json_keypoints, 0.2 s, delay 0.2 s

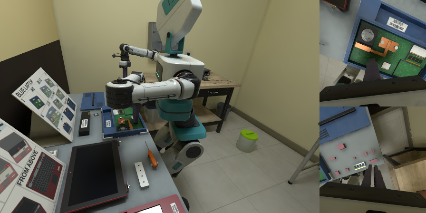R 349 -408 118, 0 1 -100, -28 -96 0, 10. L 271 75 31, 0 0 -100, 66 -75 0, 0. Base. Camera 293 837 512, -18 -88 -45, -98 16 9
{"right": {"points": [349.6, -409.0, 237.7, 353.4, -394.1, 117.8, 345.1, -422.4, 117.6]}, "left": {"points": [270.8, 75.6, 151.0, 278.0, 67.9, 31.0, 264.7, 82.9, 30.9]}, "base": [0.0, 0.0, 0.000]}

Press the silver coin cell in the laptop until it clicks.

{"right": {"points": [350.5, -408.8, 238.2, 354.2, -393.8, 118.3, 345.9, -422.4, 118.1]}, "left": {"points": [295.3, 64.8, 181.7, 313.9, 41.7, 61.6, 275.3, 87.6, 61.8]}, "base": [0.2, 0.1, 0.000]}
